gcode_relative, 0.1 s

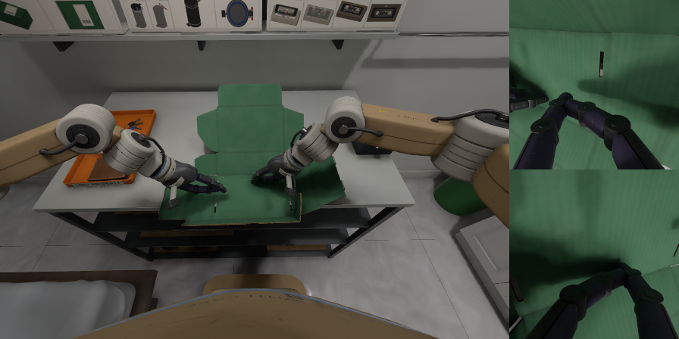R 426 -32 790, 14 44 -89, -3 90 44, 0, tips 0 26 137, 0 32 156. L 375 125 815, 10 -50 -86, -10 85 -51, 0, tips 0 -24 137, 0 -33 157. Base. Head 0 54. Camera 97 1 1311, 58 0 -81, 0 -100 0

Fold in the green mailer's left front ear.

T2 G91 G1 X-5.5 Y21.6 Z2.6 A-2.2 B0.0 C1.5 S0.0
T2 M100 (thumb) 0.0 -1.5 -0.4
T2 M100 (index) 0.0 -1.7 -0.2
